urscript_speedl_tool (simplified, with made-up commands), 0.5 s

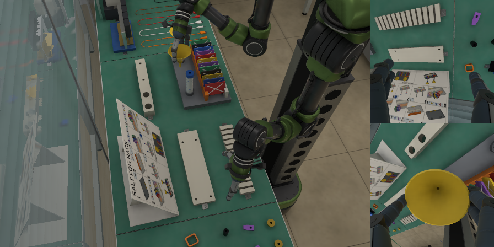R -27 1021 1051, -6 97 -24, 36 24 90, 82, tips 0 -49 146, 12 49 147, -12 50 146. L 144 1036 494, -16 96 23, -1 23 -97, 126, tips 0 75 145, 12 -74 147, -12 -74 147. Base. Camera 1299, 0 83 56, 100 0 0

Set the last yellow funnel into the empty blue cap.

right: speedl(in_tool([-0.054, 0.013, 0.049, -0.16, 0.05, -0.14]), a=5)
right: rq_move(122)
right: set_thumb([0.000, 0.002, -0.001])
right: set_index([0.000, -0.001, -0.001])
right: set_middle([0.000, -0.001, -0.002])
left: speedl(in_tool([0.000, 0.001, 0.000, 0.00, 0.00, 0.00]), a=5)
left: rq_move(0)
left: set_thumb([0.000, 0.000, 0.000])
left: set_index([0.000, 0.000, 0.000])
left: set_middle([0.000, 0.000, 0.000])
set_base([0.000, 0.000, 0.000])
